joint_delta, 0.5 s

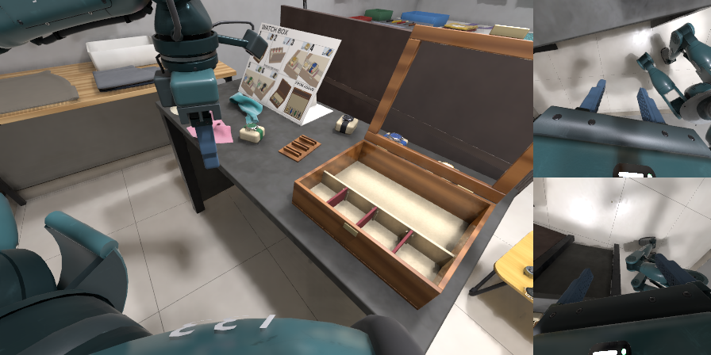R joints 89 123 -79 120 -75 99 89, 193 -500 129, -1 16 -99, -100 0 0, 110. L joints 128 62 -99 124 -61 100 14, 328 239 234, 0 0 -100, -76 -65 0, 56. Torso joints 254. Base. Head 25 43. Camera 104 35 438, 66 31 -68, 42 -91 0

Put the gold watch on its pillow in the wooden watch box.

B495478532
